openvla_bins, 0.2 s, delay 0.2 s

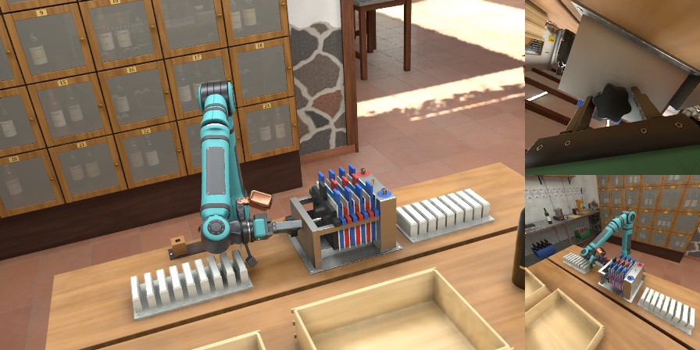R 91 144 1497, 98 -9 16, -13 23 96, 66. Base. Camera 1829, -12 -88 -46

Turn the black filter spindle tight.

128 128 129 136 125 131 60 128 128 128
